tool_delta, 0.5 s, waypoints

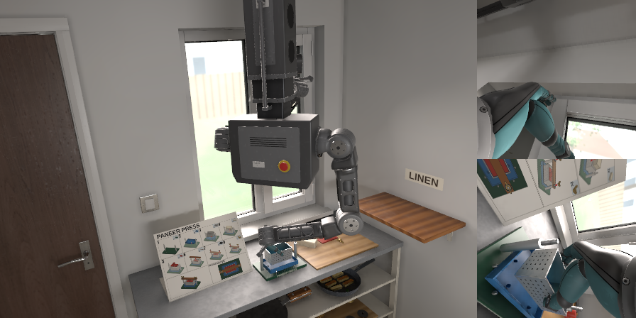R 126 888 1399, 57 78 26, -43 1 90, 60, tips 15 8 125, 24 83 125, 6 83 125, -10 42 56. L 219 12 1747, -11 -13 98, 48 86 17, 96, tips 15 12 123, 21 -106 124, 4 -106 125, -13 -107 122. Base. Camera 982, -2 28 96, 100 7 0

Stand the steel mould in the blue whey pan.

R506499510501500501485t501530495i499486498m499484496r500500501 L500500500 B500500500
